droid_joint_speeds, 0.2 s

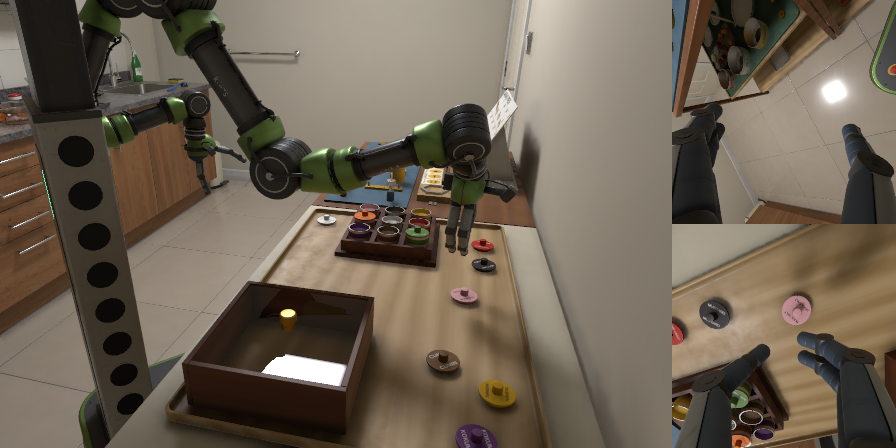R joints 54 27 85 40 -102 111, 455 -621 114, 0 0 -100, -89 -46 0, 30, tips 0 -24 146, 12 23 147, -12 22 146. L joints -1 -35 139 0 -109 1, 308 218 57, 57 0 -82, -82 0 -57, 126, tips 0 75 145, 12 -74 147, -12 -74 147. Torso joints 642. Base. Camera -215 -1165 510, 52 75 -40, 82 -57 1

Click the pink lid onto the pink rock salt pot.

[0.10, 0.08, -0.32, -0.01, 0.12, -0.23, 0.77, 0.000, 0.000, 0.000, 0.000, 0.000, 0.000, 0.000, 0.000, 0.000, 0.01, 0.00, 0.00, 0.00, 0.00, -0.01, 0.00, 0.000, 0.000, 0.000, 0.000, 0.000, 0.000, 0.000, 0.000, 0.000, 0.000, 0.000, 0.000, 0.00]
